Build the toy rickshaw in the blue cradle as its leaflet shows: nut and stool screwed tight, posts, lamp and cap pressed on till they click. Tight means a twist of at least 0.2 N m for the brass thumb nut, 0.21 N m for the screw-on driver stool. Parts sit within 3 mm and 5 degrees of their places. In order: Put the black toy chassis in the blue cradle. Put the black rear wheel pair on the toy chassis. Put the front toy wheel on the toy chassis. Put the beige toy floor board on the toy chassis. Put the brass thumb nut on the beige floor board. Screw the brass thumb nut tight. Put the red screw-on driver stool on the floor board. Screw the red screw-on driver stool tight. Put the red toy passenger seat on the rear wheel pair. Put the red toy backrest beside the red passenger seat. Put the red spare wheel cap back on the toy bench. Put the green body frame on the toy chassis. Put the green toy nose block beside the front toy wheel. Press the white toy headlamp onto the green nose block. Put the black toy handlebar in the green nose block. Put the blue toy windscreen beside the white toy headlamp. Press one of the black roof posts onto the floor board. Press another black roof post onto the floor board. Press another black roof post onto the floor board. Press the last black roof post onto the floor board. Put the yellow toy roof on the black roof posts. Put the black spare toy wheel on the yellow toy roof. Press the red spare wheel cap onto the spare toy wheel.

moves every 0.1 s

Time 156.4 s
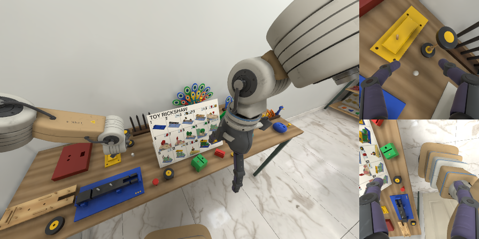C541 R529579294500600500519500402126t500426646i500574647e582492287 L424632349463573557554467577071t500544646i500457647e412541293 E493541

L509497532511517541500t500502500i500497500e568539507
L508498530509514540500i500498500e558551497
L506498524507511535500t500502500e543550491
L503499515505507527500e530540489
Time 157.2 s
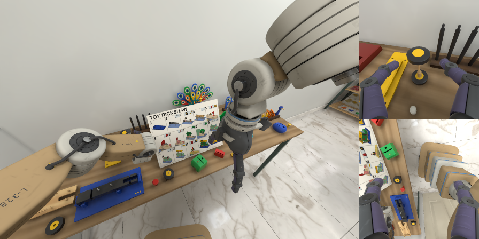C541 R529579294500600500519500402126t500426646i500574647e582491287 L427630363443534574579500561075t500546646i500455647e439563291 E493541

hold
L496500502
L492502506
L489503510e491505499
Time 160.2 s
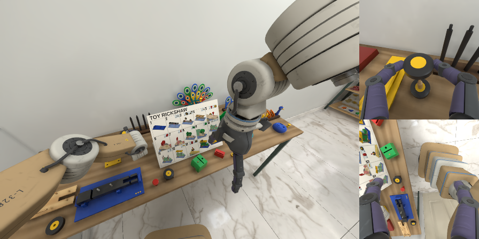C541 R529579294500600500519500402126t500426646i500574647e582491288 L420634371443534575579500561048t500532645i500467646e433568290 E493541

hold
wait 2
L499498498
L498498497
hold
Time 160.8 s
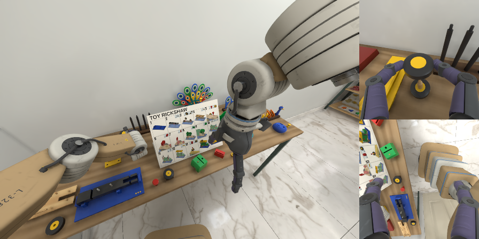C541 R529579294500600500519500402126t500426646i500574647e582491288 L420634371443534575579500561048t500532645i500467646e432568291 E493541

hold
hold
L500493499
L500488498500500499500
L497483495502498495500
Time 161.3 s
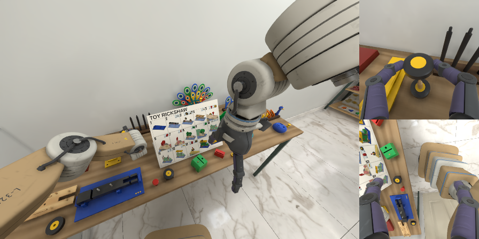C541 R529579294500600500519500402126t500426646i500574647e582491288 L420632371443534575579500561048t500532645i500467646e431566291 E493541

L494481490504496489500
L489485482507492480500
L485490476510488471500
L482494472513484465500
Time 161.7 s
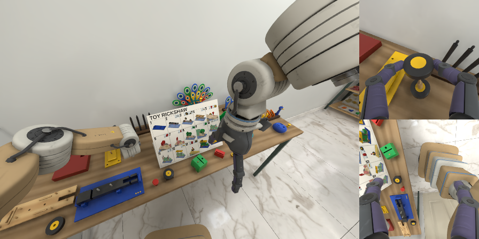C541 R529580294500600500519500402126t500426646i500574647e582491287 L416627365446543572569474567048t500532645i500467646e417560292 E493541

L481496471513481463500
L481498470513479463500
L481498470512478464500
L482498469511476464500
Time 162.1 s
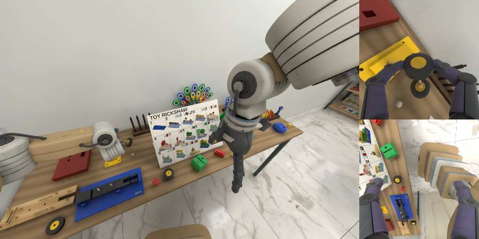C541 R529579294500600500519500402126t500426646i500574647e582491288 L409627353452557567526436573048t500531645i500467646e397562285 E493541

L482497469510474464500
L485496469508474467500e473490486
L488495468507475470500e477473492
L492492467506476472500e481464494
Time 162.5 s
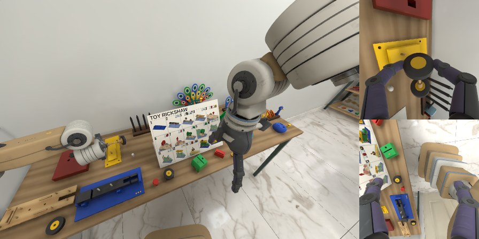C541 R529579294500600500519500402126t500426646i500574647e582491288 L402626341461570559468429563048t500531645i500467646e385559279 E493541

L496491466504477475500e485464495
L498490465503477477500e487466495
L499489465502477478500e489468492
L500489466502477479500e490470490
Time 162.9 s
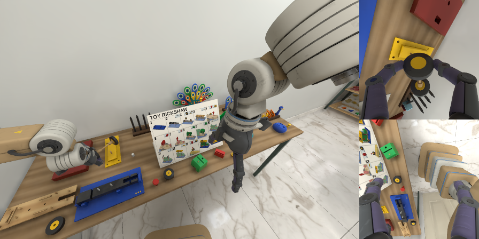C541 R529579294500600500519500402126t500426646i500574647e582491288 L401622328468579553430443543048t500531645i500467646e379545276 E493541

L500489465501476479500e489468489
L500489465500475479500e489469486
L500488465500475480500e489469483
L501490465500475481500e488476481
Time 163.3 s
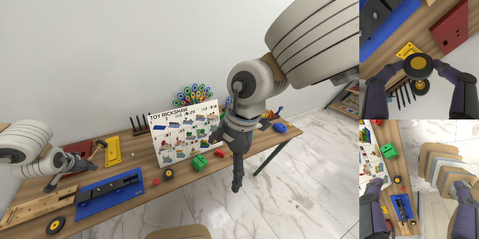C541 R529579295500600500519500402126t500426646i500574647e582491288 L400618314476586545407466513048t500531645i500467646e374533270 E493541

L501493467499476482500e488486480
L503500469498479485500e488496483
L504508472498483488500
L507517476499488492500
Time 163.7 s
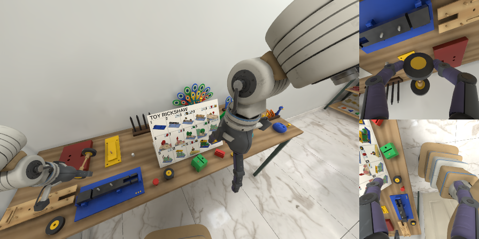C541 R529579295500600500519500402126t500426646i500574647e583491288 L401619302482591538402487486048t500531645i500467646e369530263 E493541

L508523478499491494500
L509526480499493495500
L508526480499493495500
L508526479500493496500
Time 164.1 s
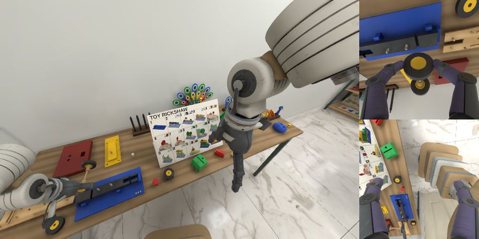C541 R529579295500600500519500402126t500426646i500574647e582491288 L404629294485593534404494474048t500531645i500467646e369537264 E493541

L508526479500493496500
L508525481499493496500
L507523485499494497500
L505518489500497498500
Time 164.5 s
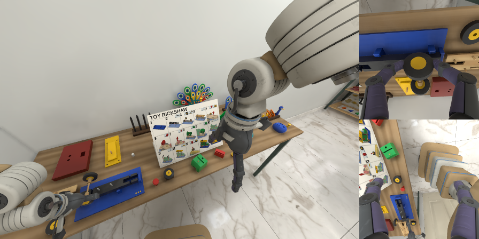C541 R529579295500600500519500402126t500426646i500574647e583491288 L406640286487594532406498465048t500531645i500467646e370546266 E493541

L503512493
L501505497500499499500
hold
hold
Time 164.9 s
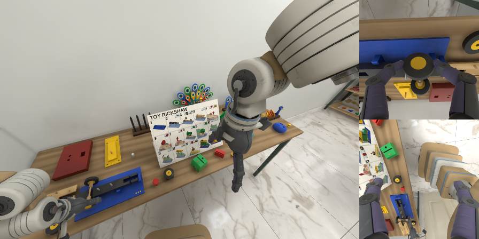C541 R529579295500600500519500402126t500426646i500574647e583491288 L407644285487594531407500463048t500531645i500467646e369549264 E493541

hold
hold
L502498499
L503498500t500466487i500551474
hold
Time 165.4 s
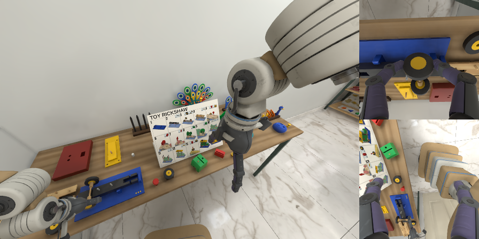C541 R529579295500600500519500402126t500426646i500574647e583491288 L407644285488594531407500463048t500532645i500467646e369549265 E493541

hold
hold
L501499499501500500500
L501500499502501501500
L501501499503501501500
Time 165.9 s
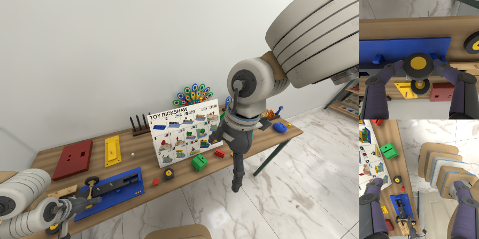C541 R529579295500600500519500402126t500426646i500574647e582491288 L407644285487594533407500464048t500532645i500467646e369550265 E493541

L501502498503501501500
L501502499504500502500
L501502499504500502500e502509500
L502502499503500501500
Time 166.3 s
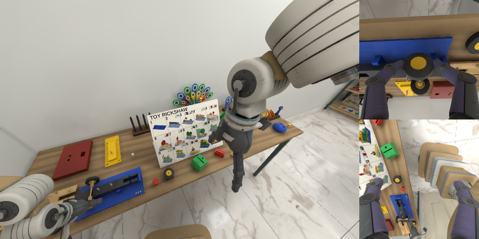C541 R529579295500600500519500402126t500426646i500574647e582491288 L407646285486592537407500465048t500532645i500467646e370553265 E493541

L501502498503500501500e498511493
L501503499e498510494
L500503499502501501500e498507493
L501503500e498504495
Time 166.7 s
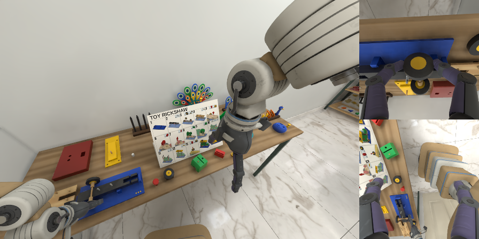C541 R529579295500600500519500402126t500426646i500574647e582491288 L407648285485591540406500465048t500532645i500467646e369557262 E493541

L501503499e498503495
L501504499e499503495
L501504499e499503495
L501503499e499503496
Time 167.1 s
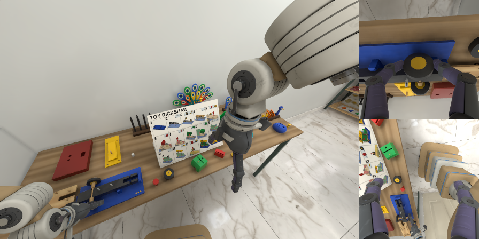C541 R529579295500600500519500402126t500426646i500574647e582491288 L407650285485590540406500465048t500532645i500467646e368558261 E493541

L502502499e499503497
L501502499e499502497
L501501499e501501497
Le500500498
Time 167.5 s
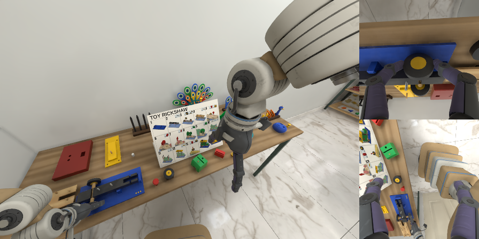C541 R529579295500600500519500402126t500426646i500574647e583491288 L407652285485590540406500465048t500532645i500467646e368559259 E493541

hold
hold
hold
R499506502500501500500t500503501i500495502 L501499500t500482495i500529491
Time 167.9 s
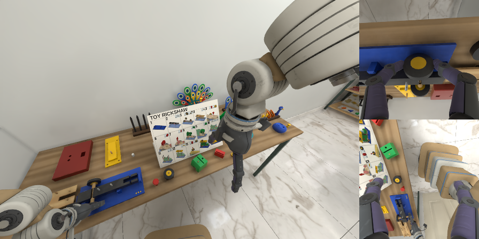C541 R529580295500600500519500402126t500426646i500574647e582492288 L407652285485590540406500465048t500532645i500467646e368559259 E493541

R497515506500502500500t500512504i500482505 Lt500499500i500501500
R493528513500504500500t500505500i500496500 Lt500502500i500498500
R489538518500506500500t500507499i500494498 L501498499t500504500i500496500
R487546521501507500500t500505498i500497497 L502494499t500511500i500491500
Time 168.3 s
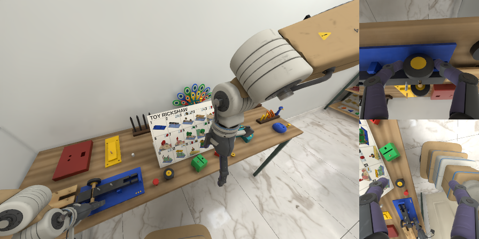C541 R525593301501600499513499401112t500435647i500563648e577498295 L407652285485590540406500465055t500535645i500463646e367559259 E493541

R487548522501508501500t500504501i500495501 L502488499t500514500i500487500
R487550523501508501500t500517502i500474502e476535521 L502479500499500500500t500510500i500492500
R487549522501508501500t500506499i500493499e476535517 L503472501498502501500t500504500
R487548522501507500500t500506498i500496498e476536515 L507468505496509503500
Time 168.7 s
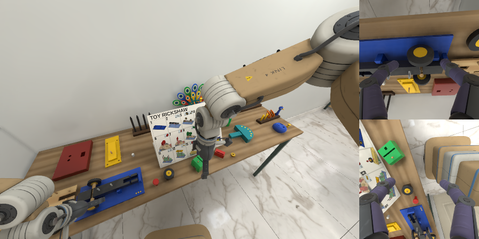C541 R520613310501600499502499400084t500447648i500548649e567512304 L408643285486591539405500468076t500547645i500454646e370554265 E493541

R488544520501507501500t500502497i500499497e479535512 L511468510493518507500e519465531
R491534515502505501500t500505499i500499499 L518468515489528510500e524455532
R494523510502504501500t500507500i500497500 L524466518486537511500e525451528
R498510505t500503500i500498500 L530463516485541510500e523454518
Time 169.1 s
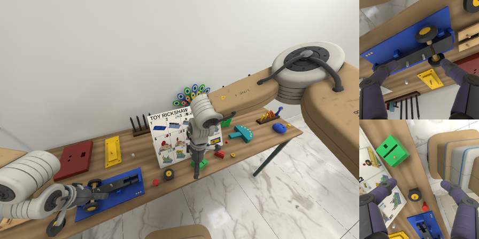C541 R516626316501600499495500400079t500452646i500548647e560523307 L416630291489595530402485511076t500547645i500454646e379538275 E493541

R500503501t500502500 L532460511486541509500e522454512
Rt500506500i500487499 L535454504487539507500e526449508
Rt500518498i500471495 L538451498488537506500e527450504
Rt500504500i500493500 L540448494489537504500e524454497
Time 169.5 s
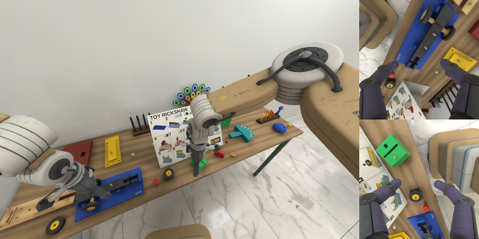C541 R516627316500600500495500400050t500463645i500530645e560524307 L429612292492598519423482562076t500547645i500454646e389518279 E493541

Rt500494500i500510501 L541447493489538503500e521459493
Ri500518502 L540447492489538502500e520463490
L540447492489537501500e520467490
L539449492490536500500e519471490
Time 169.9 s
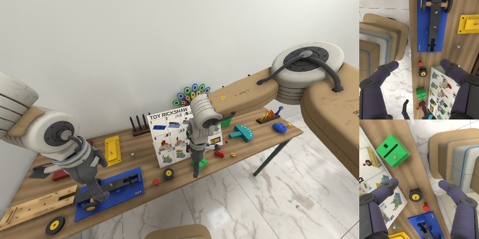C541 R516626317500600500495500400074t500454646i500545647e560524307 L445591289496600508465491593076t500547645i500454646e397502275 E493541

L536453493491533499500
L528463495493526498500
L520474496495518498500
L510487497498509499500
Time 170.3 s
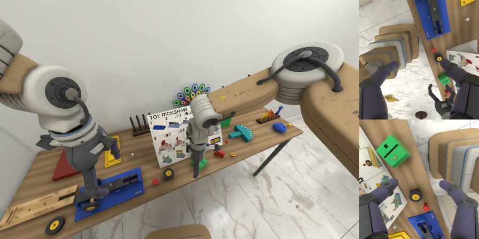C541 R516626317500600500495500400075t500454646i500545647e559524307 L455578287499600500497500600076t500547645i500454646e404494272 E493541

L504495498499503499500
hold
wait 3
L500499499
hold
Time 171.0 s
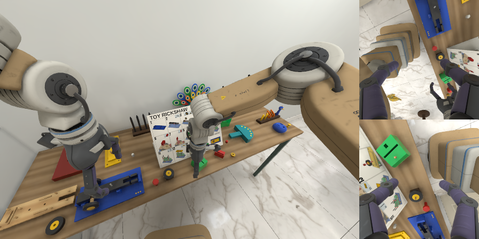C541 R516626317500600500495500400075t500454646i500545647e559524307 L455578287500600500498500600076t500547645i500454646e404494271 E493541

hold
hold
B500501505
B502502518
B504504536
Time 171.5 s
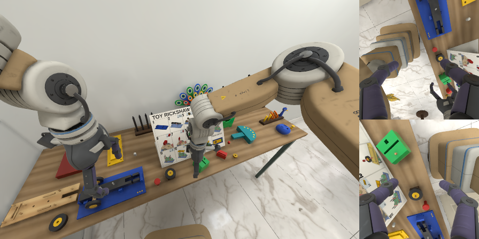C541 R516626317500600500495500400075t500454646i500545647e560524307 L455578287500600500498500600076t500547645i500454646e404494273 E493541

R499499499 B505506552
B505508562
B505508562
B505507556
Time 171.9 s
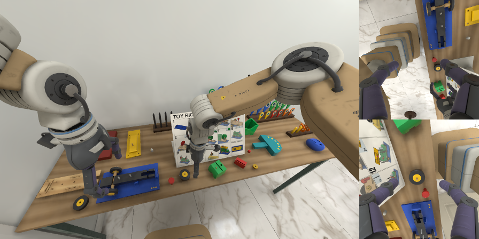C541 R516626316500600500495500400075t500454646i500545647e562524306 L455578287500600500498500600076t500547645i500454646e405494273 E493541

B504506544
B502503526
hold
hold
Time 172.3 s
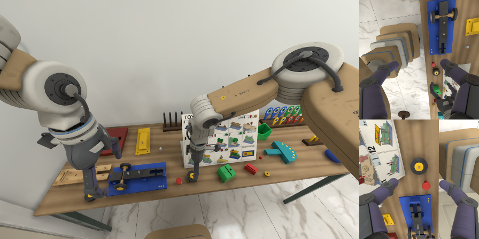C541 R516626316500600500495500400075t500454646i500545647e560524307 L455578287500600500498500600076t500547645i500454646e404494271 E493541

hold
hold
R500500499
R500506499
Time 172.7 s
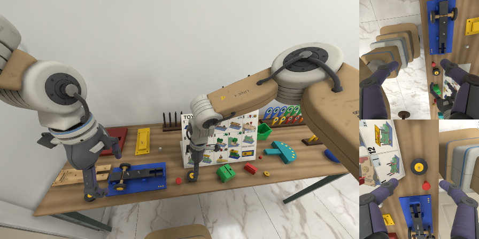C541 R516627317500600500495500400075t500454646i500545647e560524307 L455578287500600500498500600076t500547645i500454646e404494271 E493541

R501515499
R501527499
R502536500
R501532500
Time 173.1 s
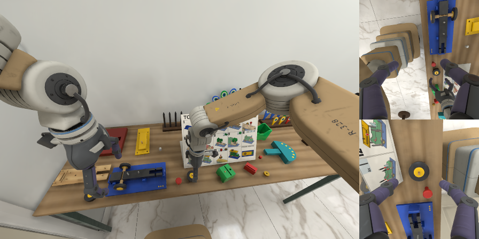C541 R516639317500600500495500400075t500454646i500545647e558532309 L455578287500600500498500600076t500547645i500454646e404494271 E493541

R501523500
R501510499
hold
hold
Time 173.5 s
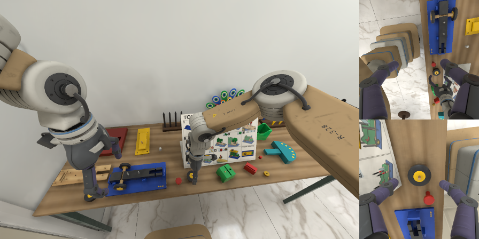C541 R516643317500600500495500400075t500454646i500545647e557537309 L455578287500600500498500600076t500547645i500454646e404494271 E493541

hold
R500504499
R499510499
R499516498
R500518498e496521501
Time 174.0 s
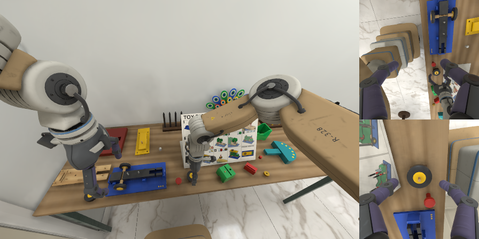C541 R516647317500600500495500400075t500454646i500545647e556540309 L455578287500600500498500600076t500547645i500454646e404494271 E493541

R500517499e498520500
R501514499500500500500e499515499
R501509499e499509499
R501506499
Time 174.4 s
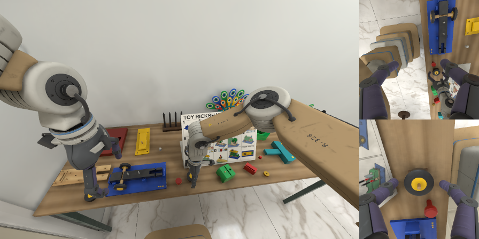C541 R516654317500600500495500400075t500454646i500545647e555546309 L455578287500600500498500600076t500547645i500454646e404494272 E493541

R500503499
hold
hold
Rt500505500i500495500
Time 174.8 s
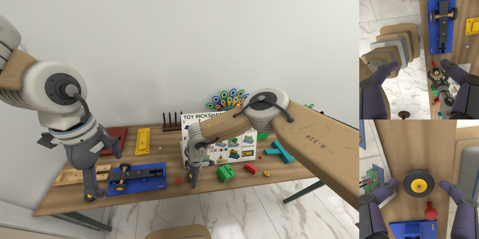C541 R516655317500600500495500400075t500454646i500545647e555547309 L455578287500600500498500600076t500547645i500454646e404494271 E493541

hold
Rt500505500i500495500
Rt500505500i500495500
Rt500505500i500495500
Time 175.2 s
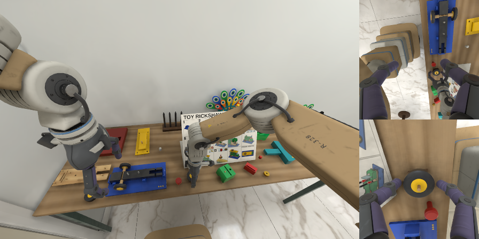C541 R516655317500600500495500400062t500460646i500539647e555547309 L455578287500600500498500600076t500547645i500454646e404494271 E493541

Rt500505500i500495500
Rt500505500i500495500
Rt500505500i500495500
Rt500505500i500495500
Rt500505499i500491498
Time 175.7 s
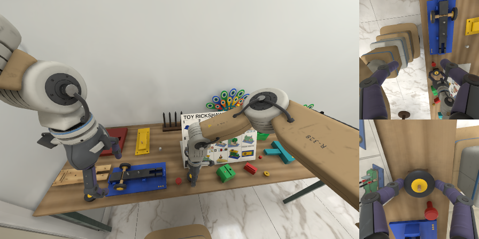C541 R516655317500600500495500400052t500466646i500535647e555547309 L455578287500600500498500600076t500547645i500454646e404494271 E493541

Rt500519495i500471491
Rt500531489i500454480
Rt500536486i500451476
Rt500537485i500450475
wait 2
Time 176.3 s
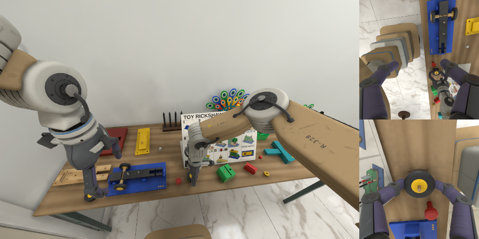C541 R516655317500600500495500400048t500468645i500532646e555547309 L455578287500600500498500600076t500547645i500454646e404494271 E493541

R501494499 L503503502500494497500t500498500i500501500
R500489499 L506509506500487494500
R498482499500499502500 L510517511500476489500t500490500i500515499
R494477498499499506500 L514524515499468484500t500495500i500505500
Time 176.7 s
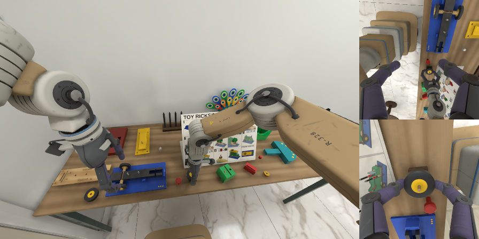C541 R515650316498600500496500400048t500468645i500532646e556544309 L458583291510599500474502597064t500541646i500461646e401499274 E493541

R486472497499497514500 L516529519496462481500t500495500i500504500
R478469496498496522500 L517531521493459479500t500490499i500513498
R472468494498495529500 L518531521491459479500t500496501i500503501e475546508
R468467493498494533500 L518531520488460478500t500491499i500515498e476547504
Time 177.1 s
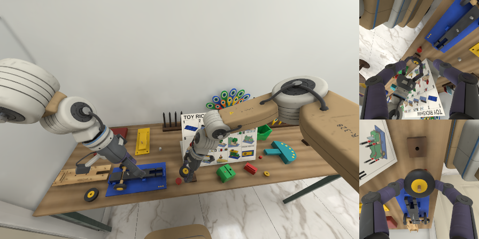C541 R504638315467594497502498400048t500468645i500532646e571540310 L466596299537593502430526567049t500534646i500468646e391516279 E493541

R467468493499494535500 L518531521485461478500t500499501i500499501
R469471495499495533500 L517531521483463477500t500491499i500513498
R476478496500496525500 L516531520482466478500t500499501i500498501
R484484497500497518500 L514529519481469479500t500492499i500511498
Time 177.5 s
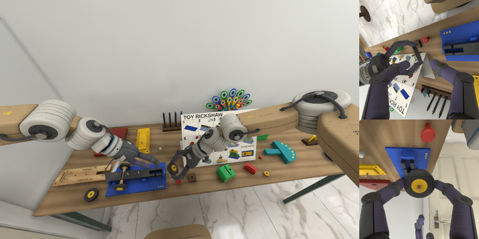C541 R492627313433574494510500400048t500468645i500532646e586547307 L474609308561579505421560516037t500528646i500475646e383537280 E493541

R491492498500499510500 L511522514484477484500t500501500i500496501
L508514509489485488500t500501500i500497501
L505506504495492494500t500503501
hold
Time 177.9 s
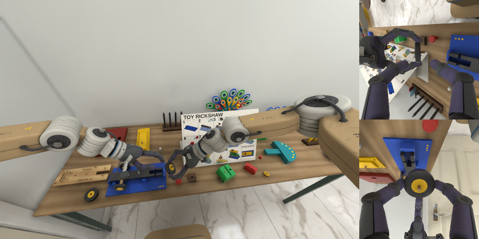C541 R490626313429570494510501400048t500468645i500532646e588549307 L477614311570571507429570492039t500528646i500473646e382548278 E493541

hold
R501498499
L501499499
L505502499
L509505500
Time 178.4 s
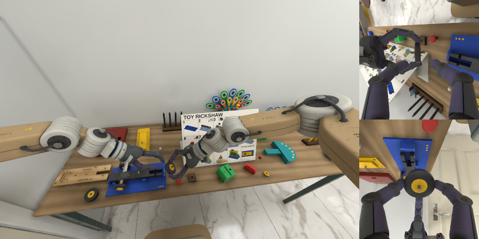C541 R490626313429570494510501400048t500468645i500532646e589549307 L477615312570571507429570493040t500529646i500472646e382549279 E493541

L513508500
L515510500501500501500
L514511500
L510509500
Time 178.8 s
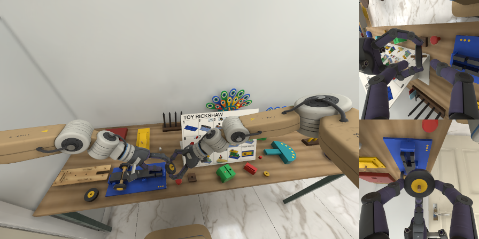C541 R490626313429570494510501400048t500468645i500532646e588549307 L483619312569572507429570493040t500529646i500472646e387552282 E493541

L507506499
L505503499e507500505
L503501499
hold
